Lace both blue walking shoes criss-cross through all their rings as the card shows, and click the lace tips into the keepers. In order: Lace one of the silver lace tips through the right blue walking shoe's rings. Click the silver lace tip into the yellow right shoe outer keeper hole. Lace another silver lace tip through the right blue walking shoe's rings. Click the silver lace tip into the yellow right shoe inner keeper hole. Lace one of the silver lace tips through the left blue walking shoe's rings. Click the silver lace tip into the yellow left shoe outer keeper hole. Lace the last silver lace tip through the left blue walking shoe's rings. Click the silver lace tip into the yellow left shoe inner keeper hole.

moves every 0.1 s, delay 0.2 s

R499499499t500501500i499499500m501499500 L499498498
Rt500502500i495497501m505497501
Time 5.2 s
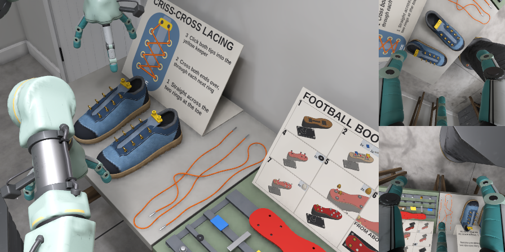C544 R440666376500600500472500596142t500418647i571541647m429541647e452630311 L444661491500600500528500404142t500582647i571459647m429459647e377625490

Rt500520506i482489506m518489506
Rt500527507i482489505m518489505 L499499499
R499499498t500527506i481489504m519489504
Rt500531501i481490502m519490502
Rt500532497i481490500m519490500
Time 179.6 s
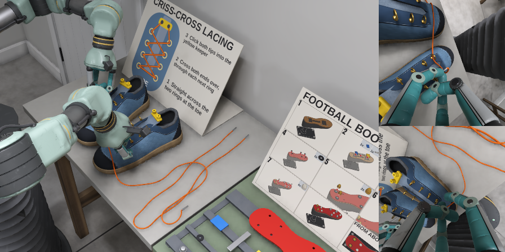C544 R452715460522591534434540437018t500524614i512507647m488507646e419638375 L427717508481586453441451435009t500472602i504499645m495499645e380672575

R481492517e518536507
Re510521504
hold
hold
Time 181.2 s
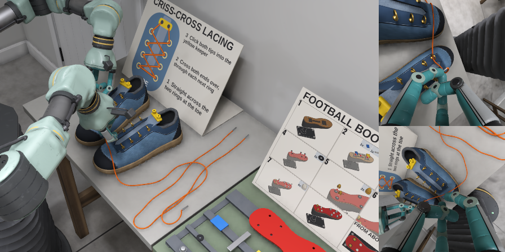C544 R446700457520591536434540437018t500523614i512507647m488507646e420644369 L427716507481586452441451435009t500472602i504499645m495499645e380672575

R518475448500508500500
R518475448500508500500e481503470
R518475447500509500500e482504473
R517475448499509500500e482504475
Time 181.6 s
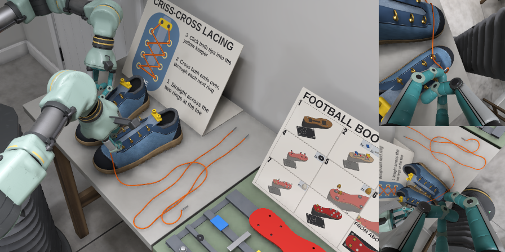C544 R451692443523591535430540442018t500524614i512507647m488507646e412643356 L427716507481586452441451435009t500472602i504499645m495499645e380672575

R517476448499509500500
R516476450499508500500
R515478454500507500500
R512482463500506500500
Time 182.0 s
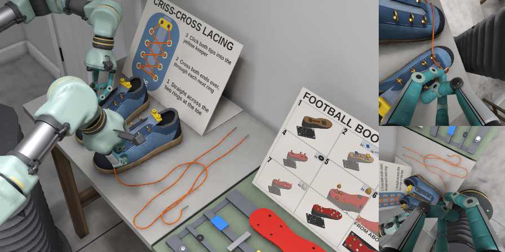C544 R457684425526591533424540449018t500523614i512507647m488507646e405644347 L427717507481586453441451435009t500472602i504499645m495499645e380672575

R508487474
R504492486
R502495494499501500500
hold
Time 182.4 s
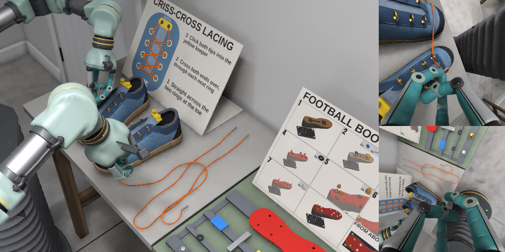C544 R462678411528591531420540455018t500524614i512507647m488507646e400644342 L427716507481586453441451435009t500472602i504499645m495499645e380672575

hold
hold
hold
R498499500
R498499497500501500500
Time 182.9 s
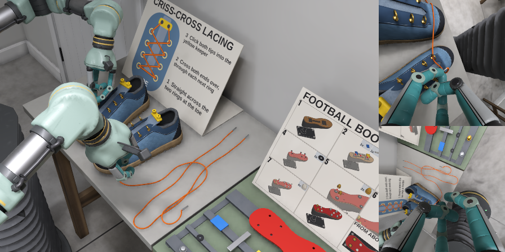C544 R463678410528591530420540455018t500524614i512507647m488507646e400643342 L427716507481586453441451435009t500472602i504499645m495499645e380672575

R498498493501503499500
R499497488501504499500
R499497484501505499500
R499497479501506499500
R498497475502508499500e487502488
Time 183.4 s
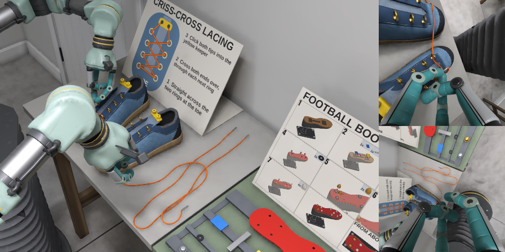C544 R463677408530591530419541457018t500523614i512507647m488507646e399644341 L427716507481586453441451435009t500472602i504499645m495499645e380672575

R498497471502509499500e484503486
R497497468503511499500e482504484
R496499465504511499500e480507482
R495501462505512499500e479510481
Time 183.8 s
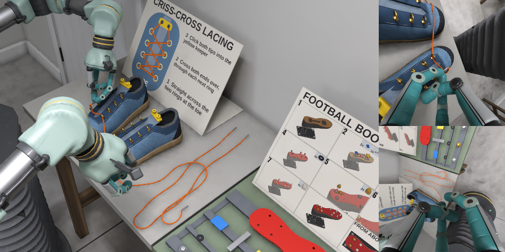C544 R463677399533590529416542466018t500524614i512507647m488507646e394645336 L427716507481586453441451435009t500472602i504499645m495499645e380672575

R494503461505513500500e478514480
R493506461506513500500e478517480
R492509462507513500500e477520479
R491513464509513501500e477524479
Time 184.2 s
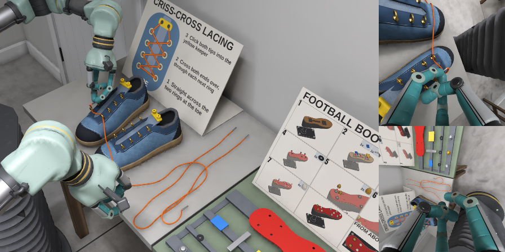C544 R462678386538588529413545481018t500523614i512507647m488507646e387649329 L427717507481586453441451435009t500472602i504499645m495499645e380672575

R491516466510513501500e478528480
R491520471511512502500e482533482
R492524476512511502500e484536484
R493527483513509503500e489540487
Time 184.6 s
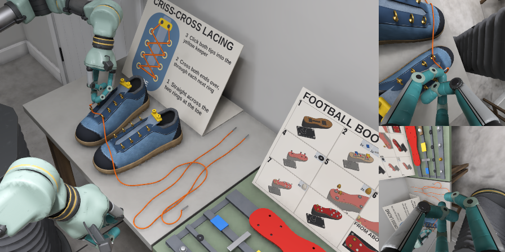C544 R459682374542585532411545499018t500524614i512507647m488507646e379657322 L427716507481586453441451435009t500472602i504499645m495499645e380672575

R495530491513508503500e493542490
R497532500513506503500e498545493
R499532510514504503500e504546497
R501532520514502504500e510546501
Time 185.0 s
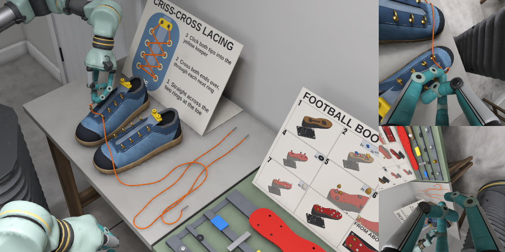C544 R457692368544580540410541515018t500523614i512507647m488507646e374671317 L427716507481586453441451435009t500472602i504499645m495499645e380672575

R502530531514500504500e515546506
R503527541513497503500e520543510
R503523551512495503500
R504518560512492502500
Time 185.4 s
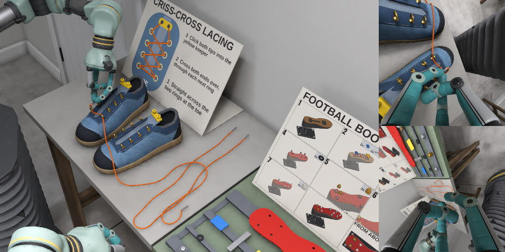C544 R458702375542575552409534524018t500523614i512507647m488507646e376687317 L427716507481586453441452435009t500472602i504499645m495499645e380672575

R503511568511491502500e540535526
R502505574509489501500e544530531
R499499578507487500500e546521534
R496493581505486498500e548513537
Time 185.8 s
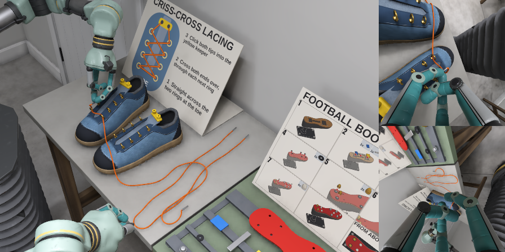C544 R460709395534568565406529520018t500524614i512507647m488507646e386700322 L427716507481586453441452435009t500472602i504499645m495499645e380672575

R491489583503485497500e549506540
R487485583502485496500e549499543
R482483581500484495500e548492546
R478481578498484494500e545485546
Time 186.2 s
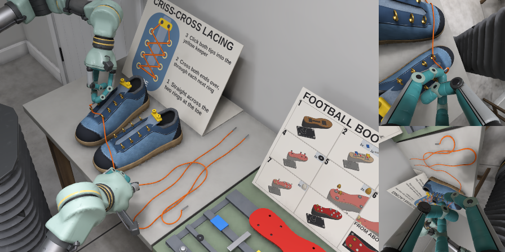C544 R460708419526564572405529508018t500523614i512507647m488507646e401705334 L427717507481586453441452435009t500472602i504499645m495499645e380672575

R475481574496485493500e542479546
R472481569495485492500e538472545
R470483564494486492500e534469545
R469484558493487491500e530466545
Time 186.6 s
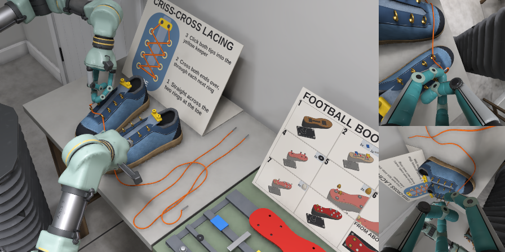C544 R452701448515565575407535488018t500524614i512507647m488507646e417701348 L427716507481586453441451435009t500472602i504499645m495499645e380672575

R468487552492488491500e525464542
R469489545492489490500e521463540
R470491539491490490500e516462538
R472493534491491490500e512462533
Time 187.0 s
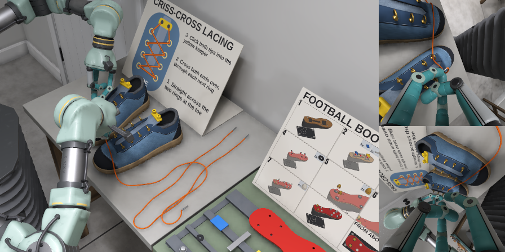C544 R443697468511570571414542471018t500523614i512507647m488507646e427690363 L427717507481586453441451435009t500472602i504499645m495499645e380672575

R475496529491492490500e508461532
R478497524492493490500e505464529
R480498520492494491500e503467526
R482498516493495491500e502472523
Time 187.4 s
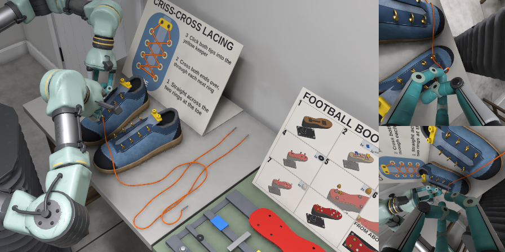C544 R435696478512575565422548459018t500524614i512507647m488507646e432677374 L427717507481586453441451435009t500472602i504499645m495499645e380672575

R485500513493496492500e501476521
R488500510494497493500e499477518
R490500508495498495500e499482514
R492499505496498495500e498484511
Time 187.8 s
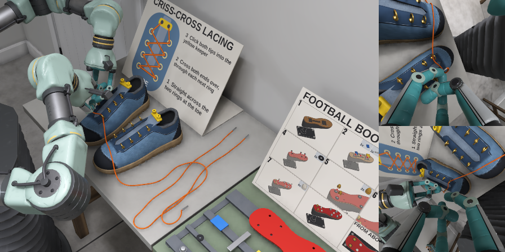C544 R429696485516579559431551450018t500523614i512507647m488507646e433666383 L427716508481586453441451435009t500472602i504499645m495499645e380672575

R494499503e499491507
R496500502498499498500e499493505
Re500497503
R499499500
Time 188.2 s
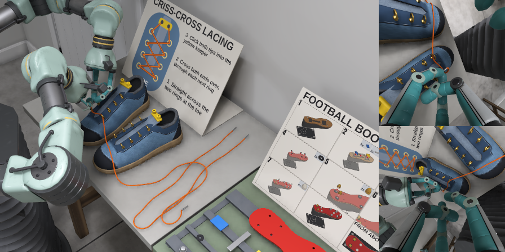C544 R427696486519581555434552446018t500523614i512507647m488507646e432660387 L427717508481586452441451435009t500472602i504499645m495499645e380672575

hold
hold
hold
hold
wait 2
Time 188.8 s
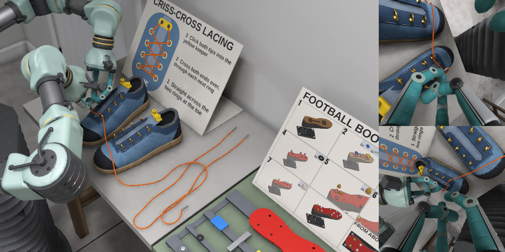C544 R427696487519581555435552445018t500524614i512507647m488507646e432659387 L427717508481586452441451435009t500472602i504499645m495499645e380672575

hold
L499498500503500498500
R499499499 L498497500506499495500
R499500499500500499500 L497496501510498491500
R498501500 L496495501513497489500
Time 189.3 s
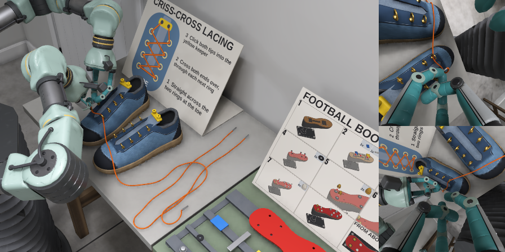C544 R427696487519581555435552445018t500524614i512507647m488507646e432659387 L427716508482587454441453435009t500472602i504499645m495499645e380671575

R495508502501500498500 L496494502516497487500
R491515505502501498500 L496494502517497487500
R489522507503501497500 L496495503517497486500
R487526509504501497500 L496495502517497486500
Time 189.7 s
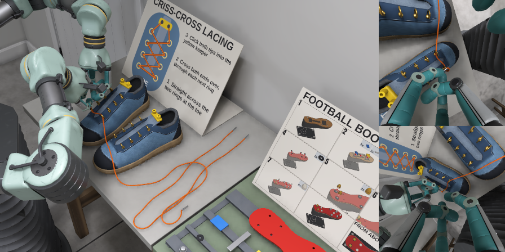C544 R426698487520581555435553445018t500523614i512507647m488507646e432659388 L426716509495594467438471427009t500472602i504499645m495499645e378667576

R486528509504500497500 L496496502517497486500
R486529510504500497500 L496495502518497486500
R486528510504501496500 L496496502518497486500
R486528510504501496500 L497496502517497487500
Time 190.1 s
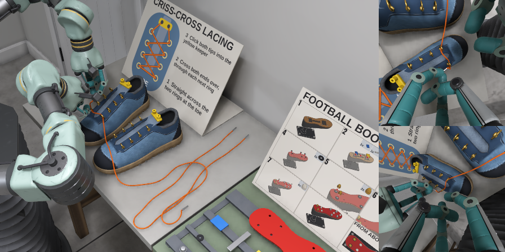C544 R422707490523578558437557448018t500524614i512507647m488507646e434664391 L426715510511598486438496422009t500472602i504499645m495499645e377660575

R486526509504501497500 L497498502516497488500
R487524508503501497500 L497499501514497489500
R490517505502500498500 L497501500510498492500
R494510503 L497503498
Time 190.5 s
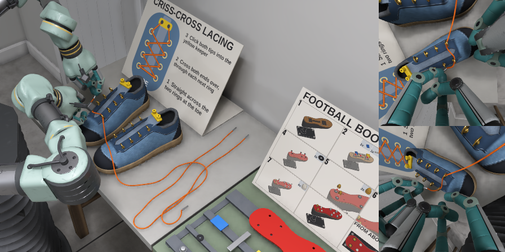C544 R418716494527574561438562451018t500523614i512507647m488507646e436671396 L425714512526596506442520421009t500472602i504499645m495499645e377653571

L498503498
L498503498
hold
hold
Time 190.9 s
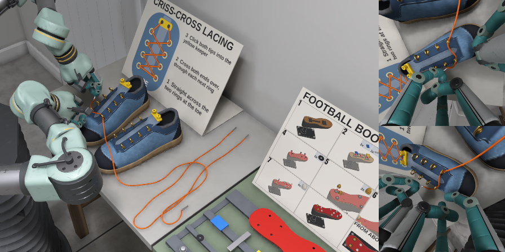C544 R416720495528573562439563452018t500524614i512507647m488507646e436675399 L425715512531594512445529422009t500472602i504499645m495499645e379651568

hold
L499499499
hold
hold
L499500500500498499500
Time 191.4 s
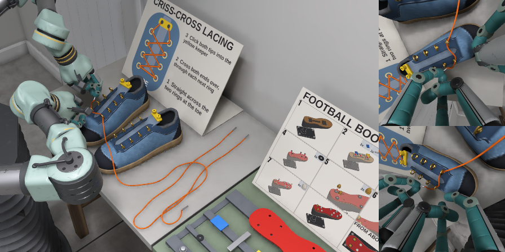C544 R416720495528573562439563452018t500524614i512507647m488507646e436675399 L425716512531594512444528422009t500472602i504499645m495499645e379651568

L498500500499496499500
L496502500498493498500
L495502501496490498500
L494503501496488498500
L495503501495488498500
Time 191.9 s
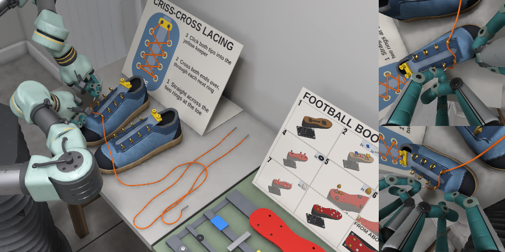C544 R416720495528573562439563452018t500523614i512507647m488507646e436675399 L424716512532594512448528420009t500472602i504499645m495499645e379652569

L495503500495488498500
L495503500494488498500
L495504500493488498500
L495504500492489499500
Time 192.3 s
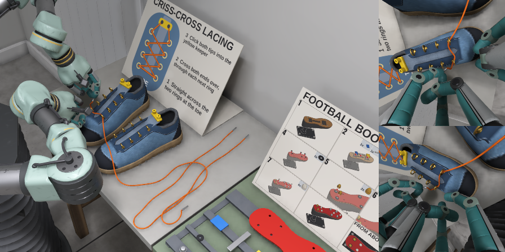C544 R416720495528573562439563452018t500524614i512507647m488507646e436675399 L423718512532594512460525412009t500472602i504499645m495499645e379654570

L496504500492489499500
L496504499492490499500
L497504498491492500500
L498504498490494500500
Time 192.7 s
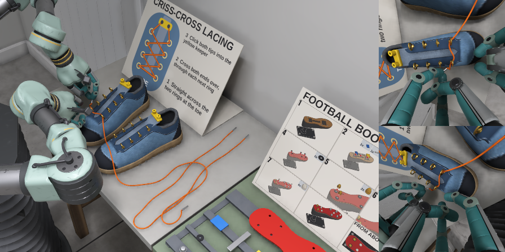C544 R416720495528573562439563452018t500523614i512507647m488507646e436675399 L422719512532594509471518406009t500472602i504499645m495499645e378658573

L499503498491496500500
L499503498493497500500
hold
hold
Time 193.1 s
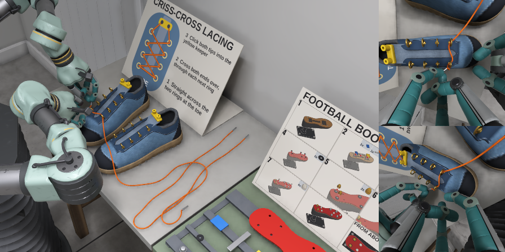C544 R416720495528573562439563452018t500523614i512507647m488507646e436675399 L421721512532595501480507402009t500472602i504499645m495499645e376662576

hold
hold
hold
Ri503502500m497502500
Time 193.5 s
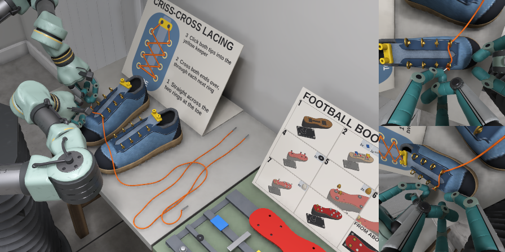C544 R416720495528573562439563452018t500524614i512507647m488507646e436675399 L421722512532595498482504402009t500472602i504499645m495499645e375664577

hold
hold
hold
hold
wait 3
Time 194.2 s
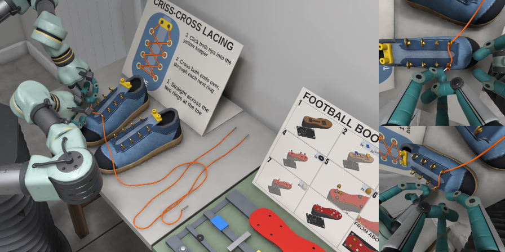C544 R416720495528573562439563452023t500524614i515509647m485509646e436675399 L421722512532595498482504402009t500472602i504499645m495499645e375664577

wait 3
R500498499499499499500
R502498498497497499500
R505497498494493498500
R507496497491489497500
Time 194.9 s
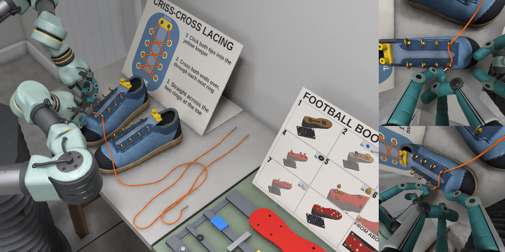C544 R416720495528573562439563452023t500524614i515509647m485509646e436675399 L421722512532595498482504402009t500472602i504499645m495499645e375664577

R510496496489486496500
R510497496488485496500
R512498495488484497500
R512498495488483497500
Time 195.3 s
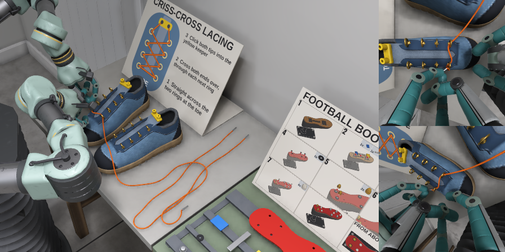C544 R419719494524578558447560440023t500523614i515509647m485509646e436671398 L421722512532595498482504402009t500472602i504499645m495499645e375664577

R513499494488482497500
R513500494488482497500
R513500494489482498500
R513501495489482499500
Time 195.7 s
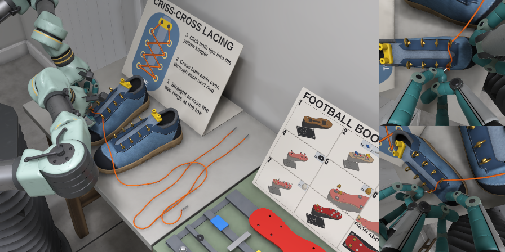C544 R422719493517584551460553426023t500524614i515509647m485509646e435666397 L421722512532595498482504402009t500472602i504499645m495499645e375664577

R513502495489482499500
R513502495489481499500
R512502495490481499500
R511503495490481500500
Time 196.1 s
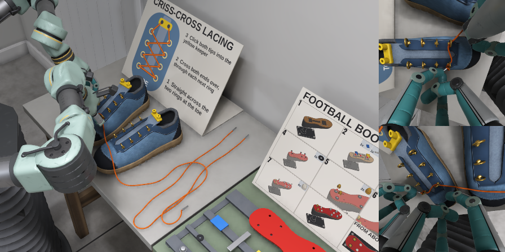C544 R427720491508591541480542411023t500523614i515509647m485509646e434663398 L421722512532595498482504402009t500472602i504499645m495499645e375664577

R510503495491483500500
R510503495493485500500
R508503496495488500500
R505502497497492500500
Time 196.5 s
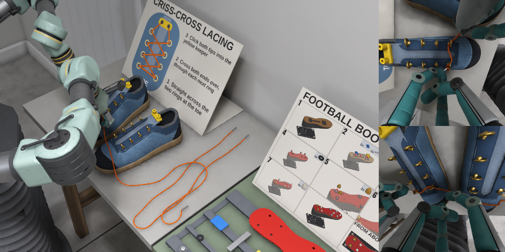C544 R431722489501595531500531405023t500524614i515509647m485509646e434661401 L421722512532595498482504402009t500472602i504499645m495499645e375664577

R502501498498496500500
hold
R500499499
hold
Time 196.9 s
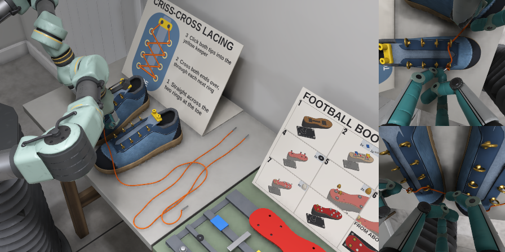C544 R433723488497596527510527404023t500523614i515509647m485509646e434660402 L421722512532595498482504402009t500472602i504499645m495499645e375664577

hold
hold
R499503499500498500500
R499508499500496500500
R499513499500494500500
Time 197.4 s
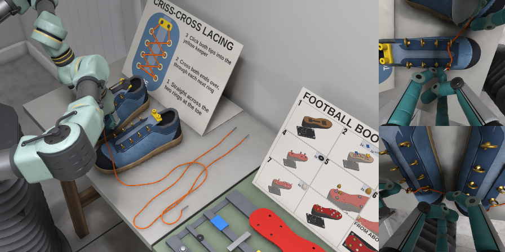C544 R433723488497596526511526404023t500523614i515509647m485509646e434660402 L421722512532595498482504402009t500472602i504499645m495499645e375664577

R499516499500494500500
R499515499500495500500
R499514499
R499510499
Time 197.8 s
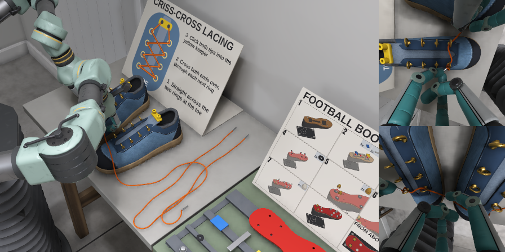C544 R433726488496597526515526405023t500524614i515509647m485509646e434663403 L421722512532595498482504402009t500472602i504499645m495499645e375664577

R499507499
hold
R499501499
hold
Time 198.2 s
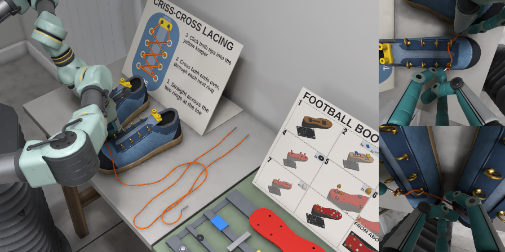C544 R433731488495597526518526405022t500523614i515509647m485509646e435665403 L421722512532595498482504402009t500472602i504499645m495499645e375664577

hold
Ri501500500
hold
Ri493495500m508495500
hold
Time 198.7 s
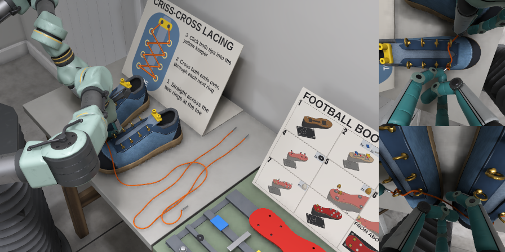C544 R433732488495597526518526405022t500523614i515509646m485509646e435666403 L421722512532595498482504402009t500472602i504499645m495499645e375664577

hold
hold
hold
hold
